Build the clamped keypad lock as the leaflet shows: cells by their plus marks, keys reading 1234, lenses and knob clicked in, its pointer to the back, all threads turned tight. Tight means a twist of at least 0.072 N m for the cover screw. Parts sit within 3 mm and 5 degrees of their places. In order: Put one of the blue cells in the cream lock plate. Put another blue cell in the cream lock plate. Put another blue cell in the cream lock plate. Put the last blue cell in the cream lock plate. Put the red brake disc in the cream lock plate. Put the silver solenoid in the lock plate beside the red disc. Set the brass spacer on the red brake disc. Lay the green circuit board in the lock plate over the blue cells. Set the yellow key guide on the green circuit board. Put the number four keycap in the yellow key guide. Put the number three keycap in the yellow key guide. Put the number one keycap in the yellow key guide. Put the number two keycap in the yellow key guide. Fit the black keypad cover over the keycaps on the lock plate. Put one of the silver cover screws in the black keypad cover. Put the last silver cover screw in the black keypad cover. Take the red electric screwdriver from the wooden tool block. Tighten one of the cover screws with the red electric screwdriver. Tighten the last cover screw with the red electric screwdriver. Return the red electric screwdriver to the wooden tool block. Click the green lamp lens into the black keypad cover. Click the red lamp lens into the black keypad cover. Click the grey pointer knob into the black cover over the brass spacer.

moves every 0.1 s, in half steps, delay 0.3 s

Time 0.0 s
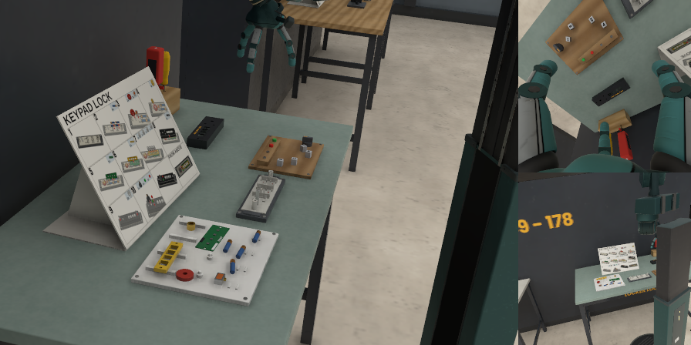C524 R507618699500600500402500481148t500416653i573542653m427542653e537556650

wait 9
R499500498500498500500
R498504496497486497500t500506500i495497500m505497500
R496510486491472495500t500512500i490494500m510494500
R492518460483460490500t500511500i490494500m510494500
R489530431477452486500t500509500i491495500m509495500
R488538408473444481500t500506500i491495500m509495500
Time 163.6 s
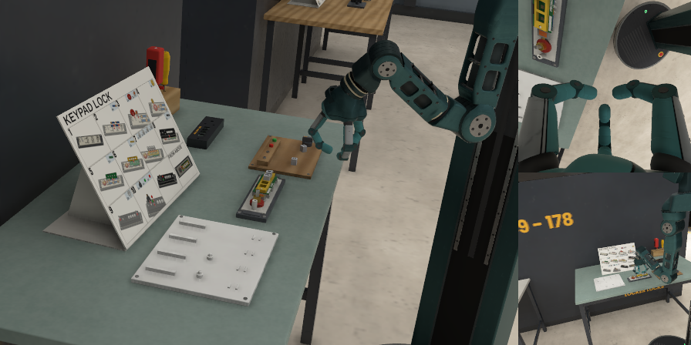C524 R554644610501600501593500463026t500479636i519511636m481511637e626619618

B433504436
B434504437
R502500500 B436504439
B442503444
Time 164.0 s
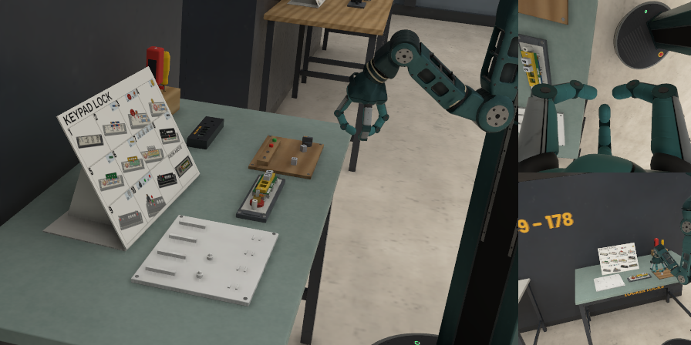C524 R572644643500600500585500447026t500479636i519511636m481511637e644619638

B450503452
B459502460
B469501471
R495502495 B481501483
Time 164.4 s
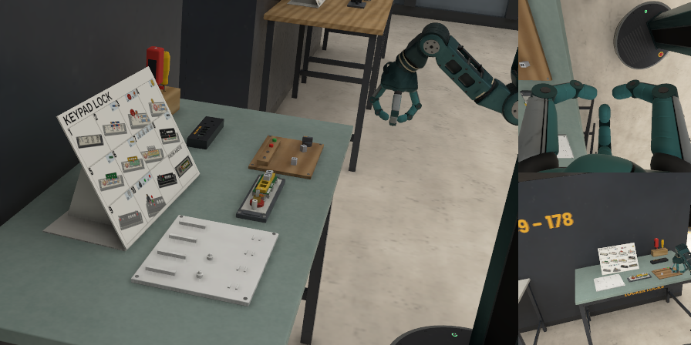C524 R597644673500600500574500433026t500479636i519511636m481511637e666619654

B493501492
R493502496 B506501492
B518500482
R493502498 B529500466
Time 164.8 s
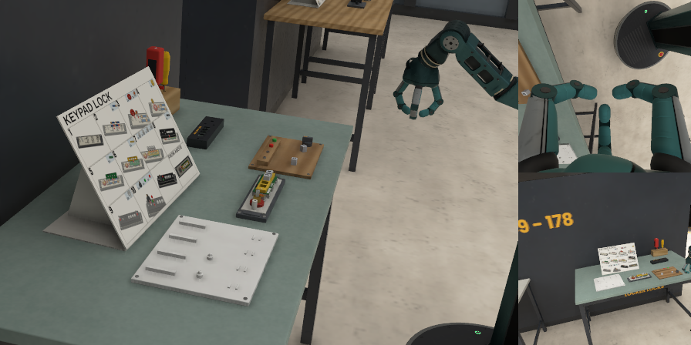C524 R611644686500600500568500426026t500479636i519511636m481511637e679619661

B539499453
B548498443
B556497435
R497500503 B562496430
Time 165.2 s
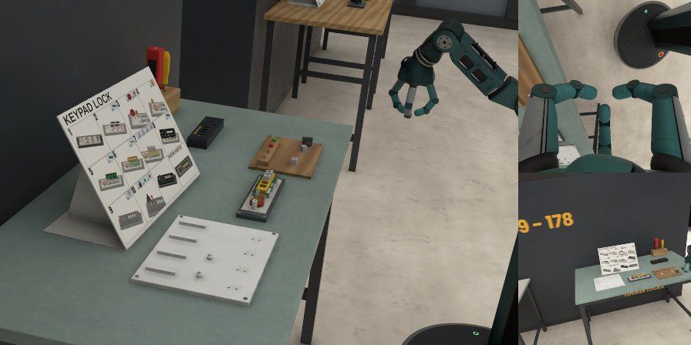C524 R606644687500600500564500423026t500479636i519511636m481511637e672619660

B566495426
B568495423
B568495424
B567495426
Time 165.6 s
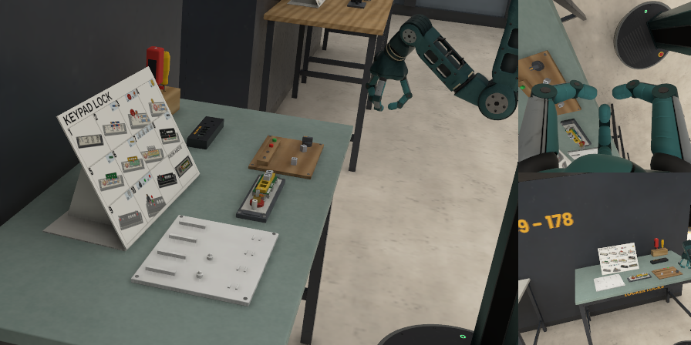C524 R589644698500600500550500413026t500479636i519511636m481511637e650619660

B563495431
B557496438
R503500500 B550497447
B541497457
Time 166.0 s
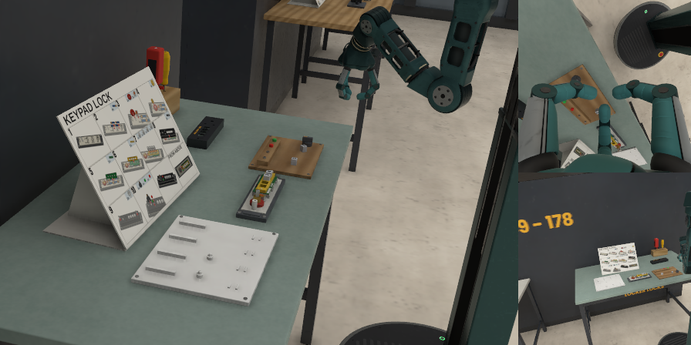C524 R570644717500600500530500405026t500479636i519511636m481511637e621619666

B531498468
R504498498 B519498482
B508499494
R504498495
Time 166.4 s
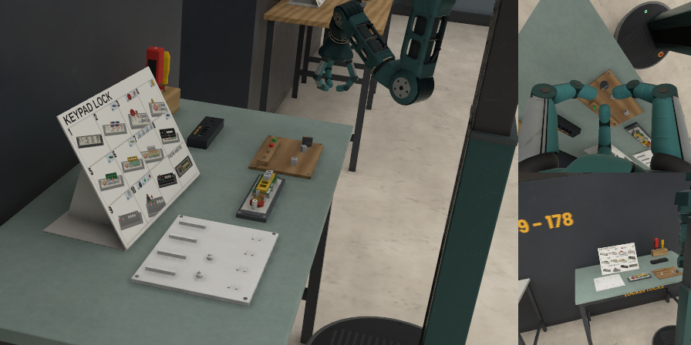C524 R559644733501600500513500401026t500479636i519511636m481511637e601619674

hold
hold
R499500502
hold
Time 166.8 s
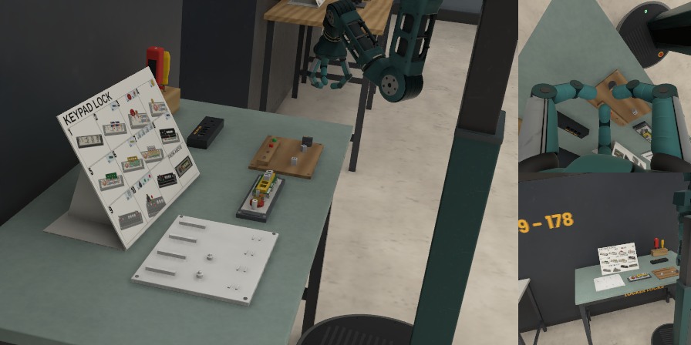C524 R556644736500600500510500401026t500479636i519511636m481511637e597619676

hold
hold
hold
hold
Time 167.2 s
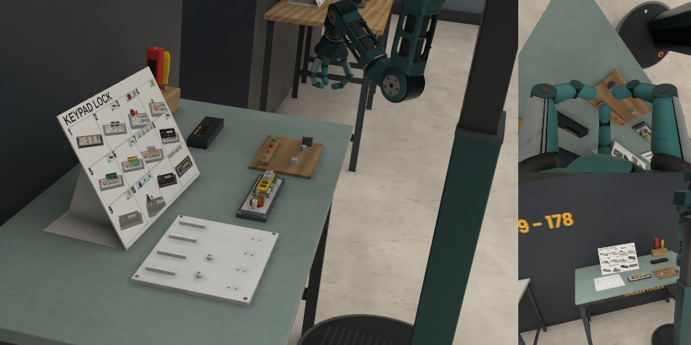C524 R557644736500600500510500401026t500479636i519511636m481511637e597619676

hold
R499504502 B500500500
R500516500e500516500
R501532498e500534500
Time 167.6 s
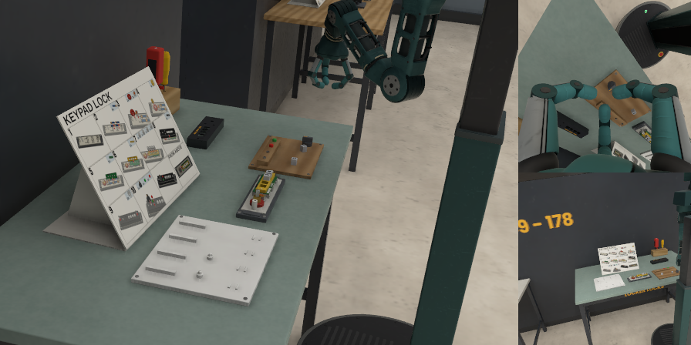C524 R557644736500600500510500401026t500479636i519511636m481511637e597619676

R501546498e501544498
R500554500e504544495
R499552502e502544497
R499546502e500544500
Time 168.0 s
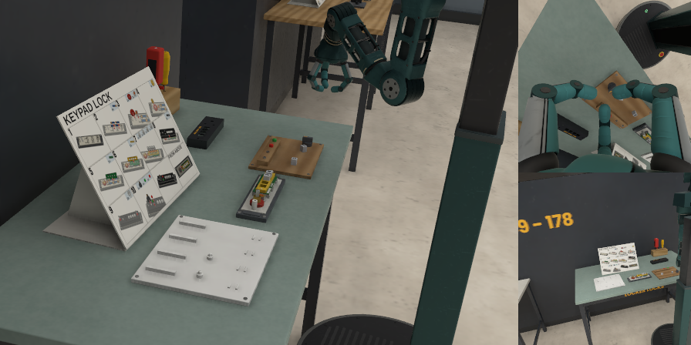C524 R557647736500600500510500401026t500479636i519511636m481511637e597622676

R500542500e499544502
R500542500e500544500
R500540500e499542502
R500530500e496542505
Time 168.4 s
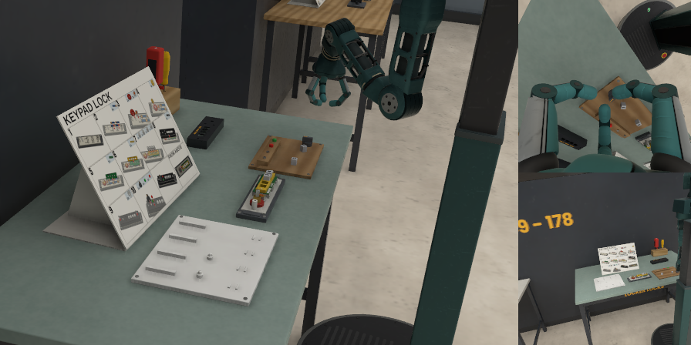C524 R557658736500600500510500401026t500479636i519511636m481511637e597631675

R500514500e495528506
hold
hold
hold
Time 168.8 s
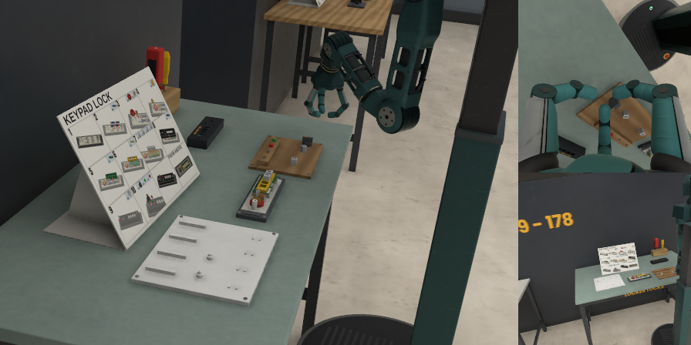C524 R557666736500600500510500401026t500479636i519511636m481511637e597641676

hold
R496502492500498500500
R492504481500494500500
R481508458500482500500
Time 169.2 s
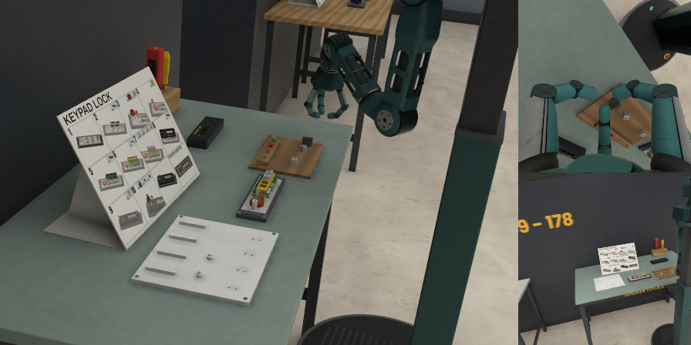C524 R557666736500600500510500401026t500479636i519511636m481511637e597642676

R469512432500472500500
R459516409500462500500
R455516401499456502500
R461514413499458502500
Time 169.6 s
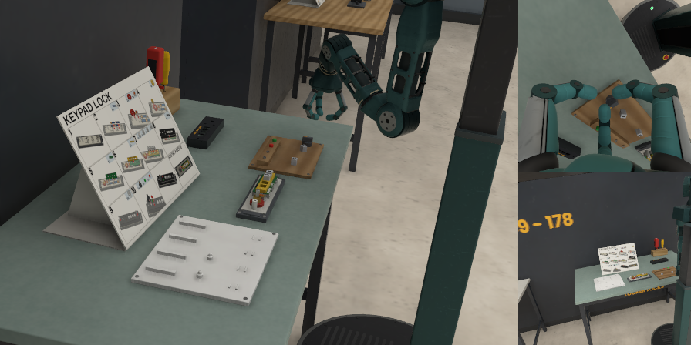C524 R555667732500600500516500401026t500479636i519511636m481511637e599642674

R469514432499468502500
R480520460497480500500
R490526483497490500500
R496518495
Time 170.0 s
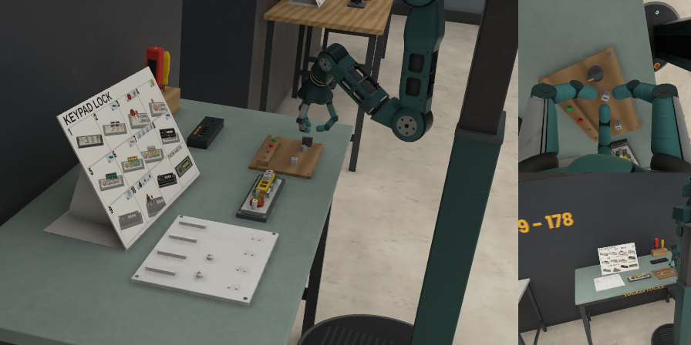C524 R546670713501600501544500410026t500479636i519511636m481511637e607641670

hold
hold
hold
hold
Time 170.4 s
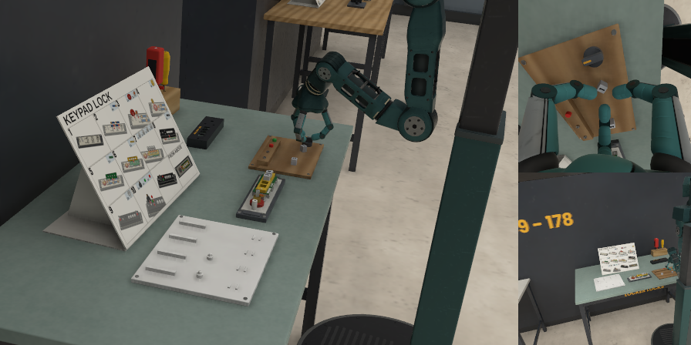C524 R544675707501600500552500415026t500479636i519511636m481511637e610641670

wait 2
R497516500
R497532500500498500500
R497534500
R497528500
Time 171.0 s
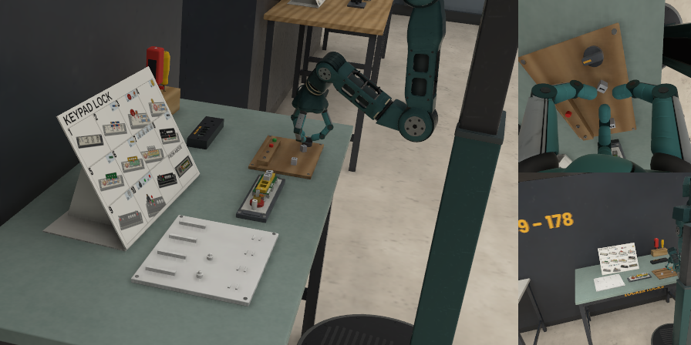C524 R544675707500600500552500415026t500479636i519511636m481511637e610641669

R499516502
R500506500
hold
Rt500503501i498499500m502499500
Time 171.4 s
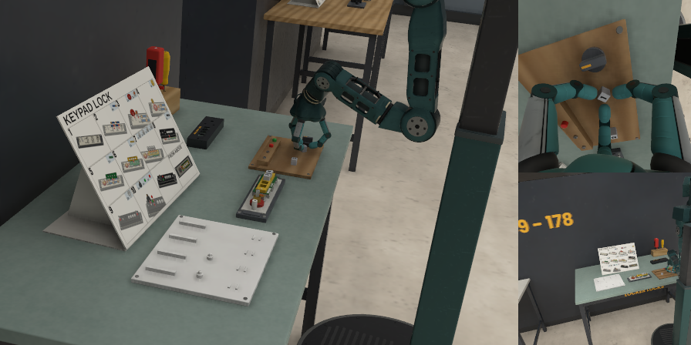C524 R543681707501600500553499415026t500479636i519511636m481511637e611641669

Rt500505501i496498500m504497500
hold
Rt500504500i496498500m504497500
Rt500500499i499500499m501499499
Rt500502498i497498498m503498498
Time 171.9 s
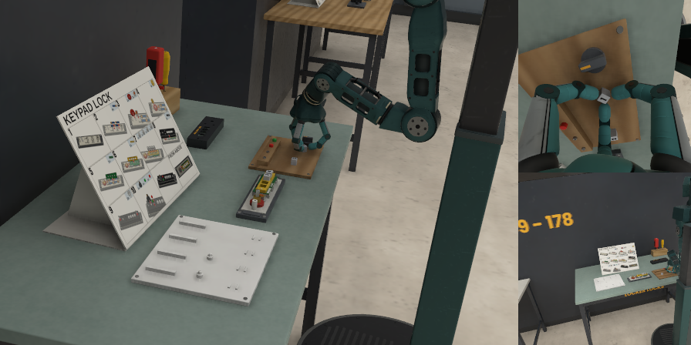C524 R543682707500600500553500415021t500482637i516510636m484509637e611641669

Rt500502498i496498497m504498497
hold
Rt500502499
hold
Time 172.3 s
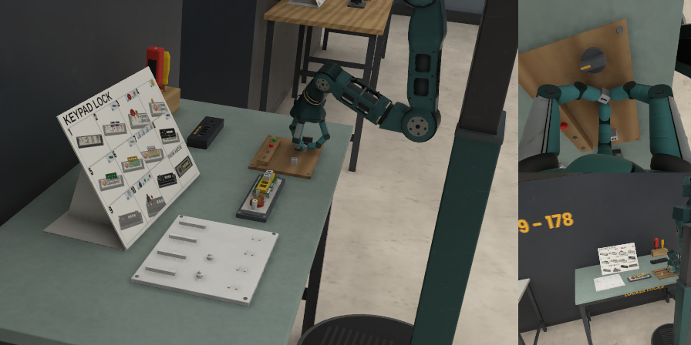C524 R543682707500600500553500415016t500484636i514508636m486508636e611641669

hold
R498490499
R498480493500498500500
R491468478500490500500
R484464458500482500500
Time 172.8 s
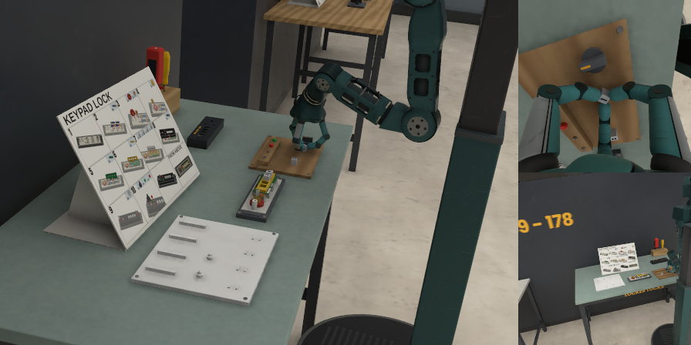C524 R543681707500600500553500415015t500485636i514508635m486508636e611641669

R474468428500474500500
R467478405500466500500
R461482393500460500500
R458482390497460500500
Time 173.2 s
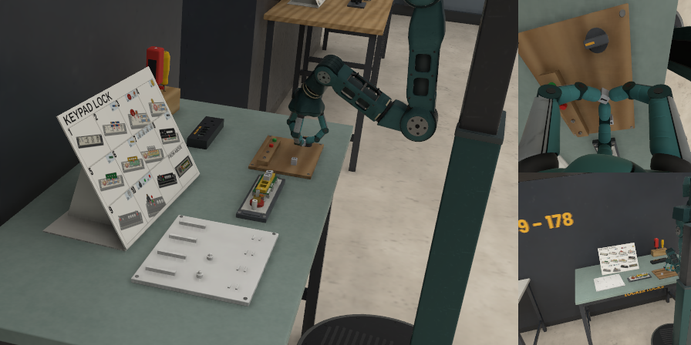C524 R540675701500600500560500420015t500485636i514508635m486508636e611641670

R457482387497462500500
R457482387498464499500
R457482387498468499500
R457482387498470499500
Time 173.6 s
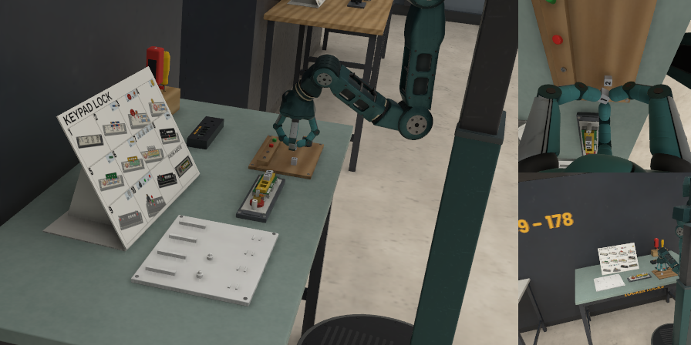C524 R532671679500600501580501440015t500485636i514508635m486508636e607641675

R457482387496474499500
R459482389496476499500
R459484394497480500500
R463492402500484500500
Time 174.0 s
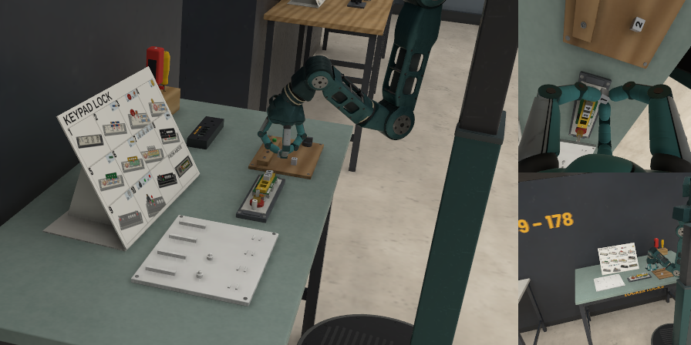C524 R523667655500600501592500460015t500485636i514508635m486508636e594642672

R473514427500490500500
R482536454
R493540480497498500500
R499532494
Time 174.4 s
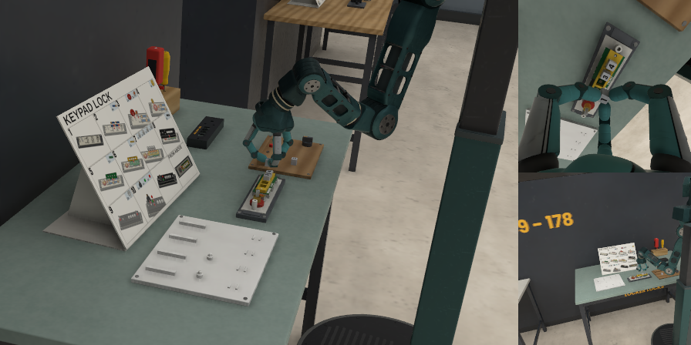C524 R515665633500600501596500473015t500485636i514508635m486508636e581639662

hold
R499506502
hold
R500500500
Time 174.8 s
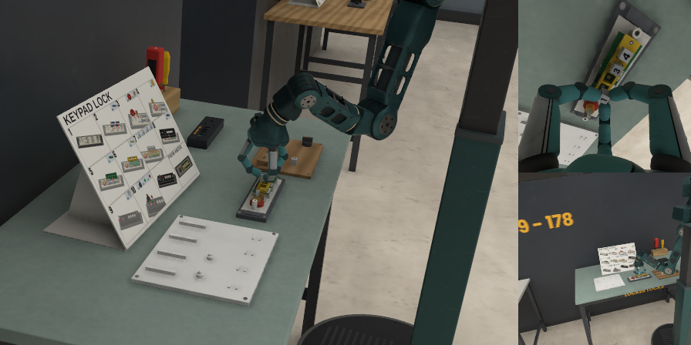C524 R514672629501600501597499474015t500485636i514508635m486508636e580639660

hold
hold
hold
R500504500
R498506499501500498500
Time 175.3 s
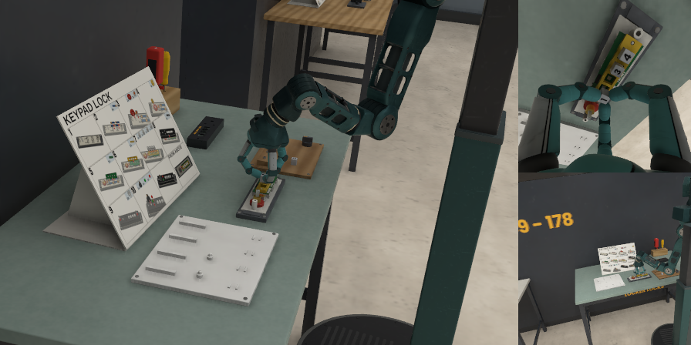C524 R514672629500600500597500474015t500485636i514508635m486508636e580639661

R498512499
R498514499500500497500
R500514500
R500512500
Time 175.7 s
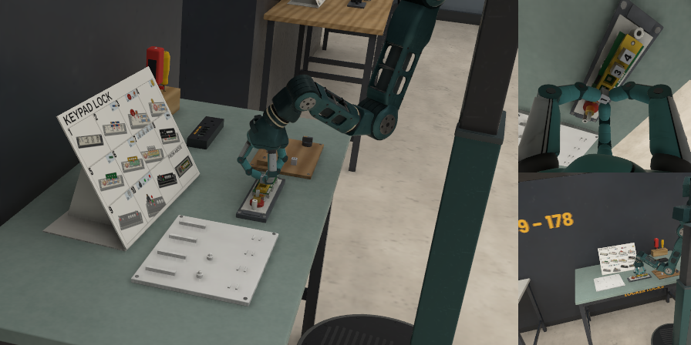C524 R514673629501600501597499474015t500485636i514508635m486508636e580639661

hold
hold
R500500500
hold
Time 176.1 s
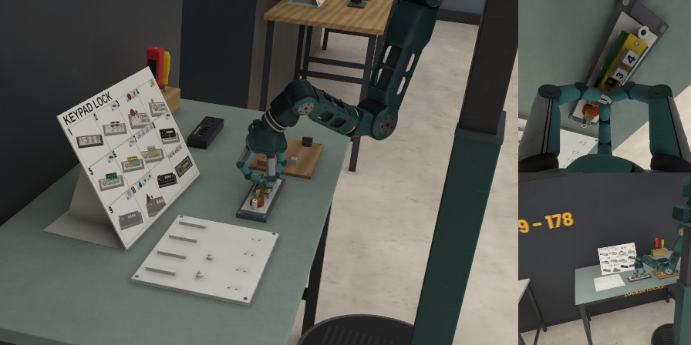C524 R514676629502600500597498474015t500485636i514508635m487508636e580639661

hold
Rt500501499i498499499m502499499
Rt500499500i499500500m501500500
Ri501501500m499501500
Rt500498500i502501500m498501500
Rt500498500i502501500m498501500
Rt500497500i502501500m498501500
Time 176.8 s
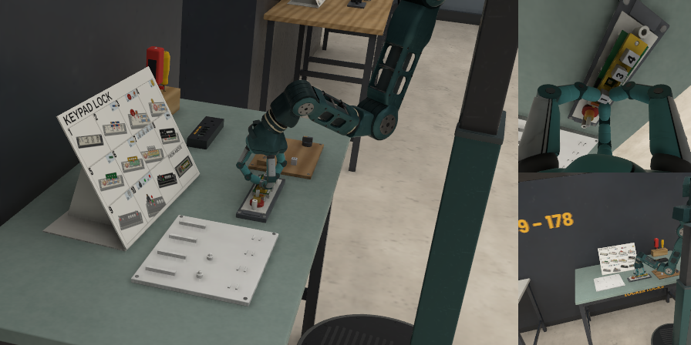C524 R514676629502600500597498474016t500484636i514508636m486508636e581639661

Rm498501500
Rt500498500m498501500
Ri501501500
Rt500499501
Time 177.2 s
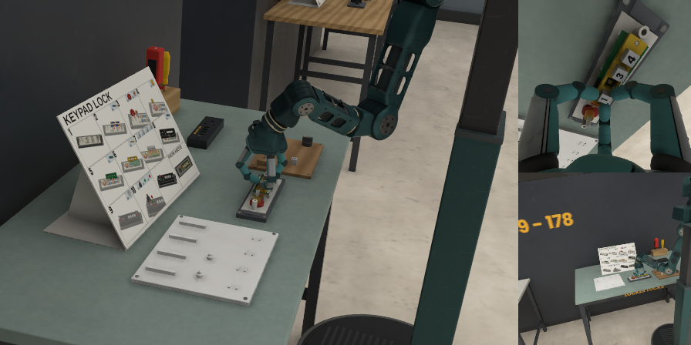C524 R514676629502600500597498474021t500481636i516510636m484509636e581639661

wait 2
R500480503
R504464508i500500501
R511470528494504501500
R522488554488510503500
R535498586479516504500
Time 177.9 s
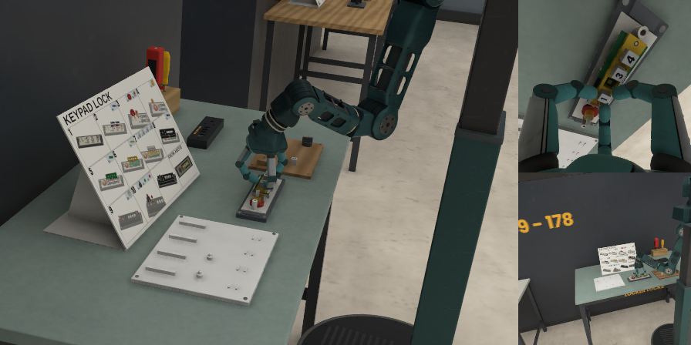C524 R514675629502600500597498474025t500479637i518510636m482510636e580639661

R544498608475520504500
R548496619473526502500
R548496619472530501500
R546498615473534500500
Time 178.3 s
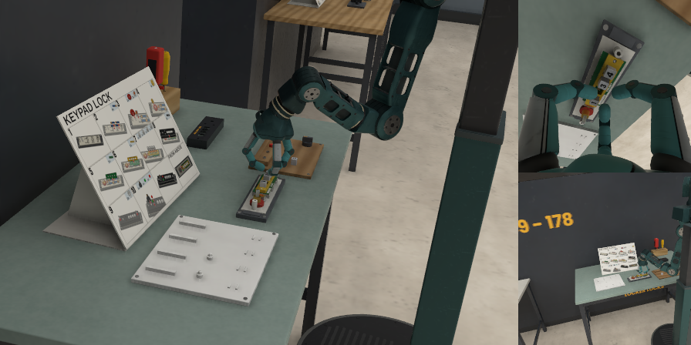C524 R518671640500600492595498468025t500479637i518510637m482510636e587641668

R544498608474534498500
R537500593478530496500
R529504574482526494500
R517518548489516494500
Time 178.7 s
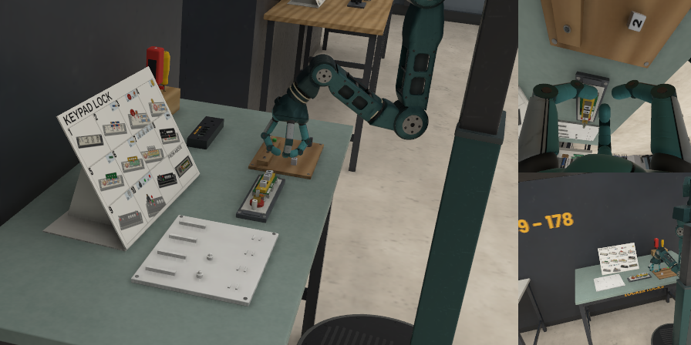C524 R528670664495596471586490450025t500479637i518510637m482510636e606642674

R507530520
R501524506501502498500
hold
hold
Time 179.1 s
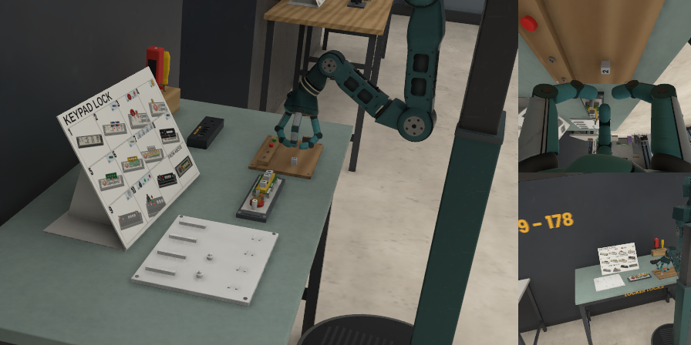C524 R534671679491591459575479437025t500479637i518510637m482510636e609641670

R500500500
hold
hold
hold
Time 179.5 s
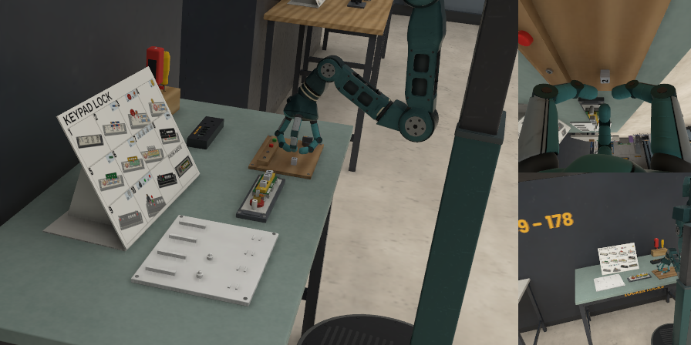C524 R534674680491591459575479437025t500479637i518510637m482510636e610641669

R501518498
R500534497500498500500
R500536497
R500526500
hold
